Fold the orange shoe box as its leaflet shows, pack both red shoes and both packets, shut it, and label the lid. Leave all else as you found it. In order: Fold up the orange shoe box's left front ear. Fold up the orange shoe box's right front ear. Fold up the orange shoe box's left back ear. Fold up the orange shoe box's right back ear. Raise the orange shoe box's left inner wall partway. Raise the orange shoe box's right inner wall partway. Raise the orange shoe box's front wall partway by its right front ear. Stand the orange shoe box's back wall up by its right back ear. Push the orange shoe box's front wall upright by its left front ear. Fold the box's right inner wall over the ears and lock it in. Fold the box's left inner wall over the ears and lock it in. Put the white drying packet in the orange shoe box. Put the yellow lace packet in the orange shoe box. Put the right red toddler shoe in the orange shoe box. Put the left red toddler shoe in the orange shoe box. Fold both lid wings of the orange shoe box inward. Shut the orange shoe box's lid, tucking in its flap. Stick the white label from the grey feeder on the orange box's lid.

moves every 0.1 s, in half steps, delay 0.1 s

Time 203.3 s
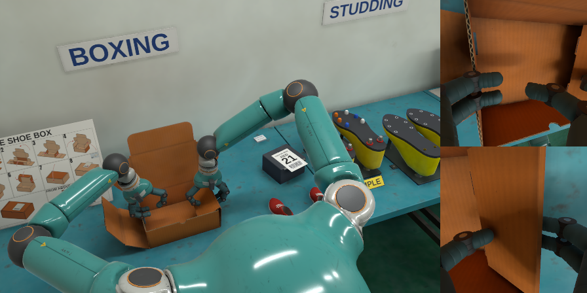C537 R479730472493600502594506533046t500470632i512532635m488532635e545633471 L435723460528594518590468530024t500521630i512481631m488480630e387669382

R502544501511500493500i500497499m500496498 Lm500498501
R503538502509502495500t500502499
R505526504508502496500t500502498i500498498
R505516504507500498500t500505496i500496495m500496496
R505510504507500501500t500503498m500497497
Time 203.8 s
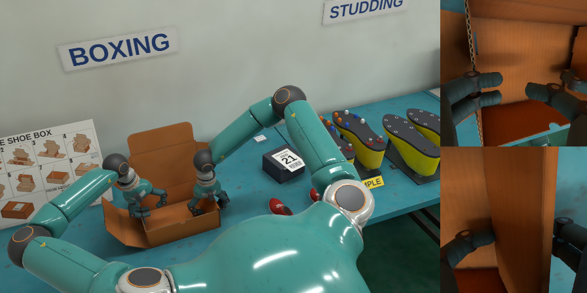C537 R480739472498599511594498533038t500473630i512528632m488527632e540636470 L435723460528594518590468530024t500521629i512480631m488480630e387669382

R505504504506500502500t500504498i500496497m500496497 Lm500499502
R507498503506500505500t500503499m500498499
R507496503506500505500
R506496502506500505500t500503499m500498500e504484495
R505496504506500502500t500504499i500498500m500498500e499486494
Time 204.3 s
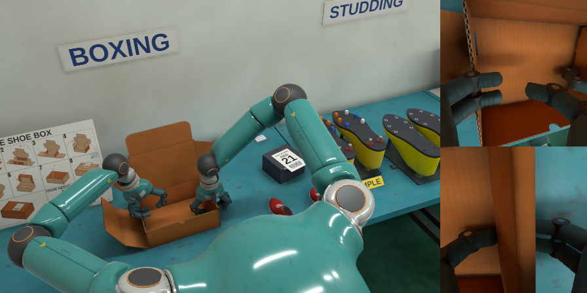C537 R481739473495599516594499533032t500475629i512524630m488524630e541633469 L435723460528594518590468530024t500521629i512480631m488480631e387669382

R505496504506500502500t500504499i500497500m500497500e501488496
R507500503506500502500t500505498i500497499m500497499
Rt500505498i500497499m500496499 Lm500499500
R502500501t500505498i500496499m500496499
Rt500505498
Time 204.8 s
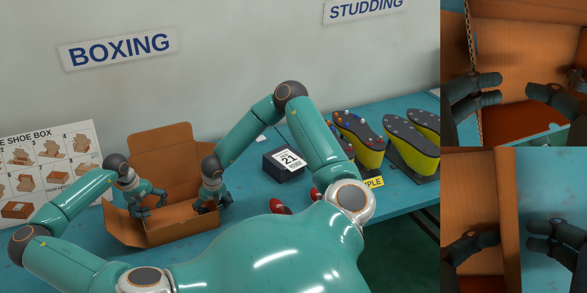C537 R483738474493598521594500533024t500479628i512521629m488520629e541631469 L435723460528594518590468530024t500521629i512480631m488480631e387669382

Rt500505498i500496499m500497499 L499500502500500500500
Rt500506498i500496499m500496499 Lm500498501
Rt500506498i500496499m500496499
R500500500t500506498i500496499m500496499
Rt500506498i500496499m500496499 Li500499500
